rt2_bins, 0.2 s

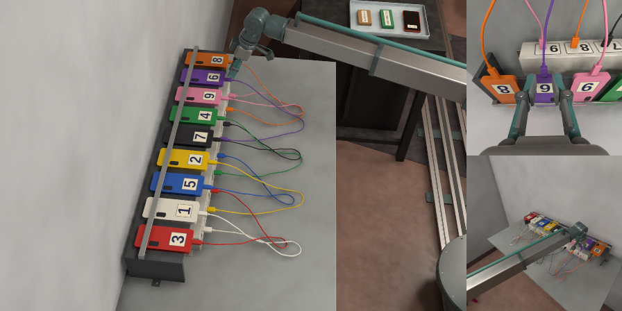R 1079 -293 153, 34 0 -94, 0 100 0, 25. Base. Camera 903 1226 1434, 8 -66 -75, -99 -11 0

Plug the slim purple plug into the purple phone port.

0 112 128 148 128 128 128 95 128 128 128
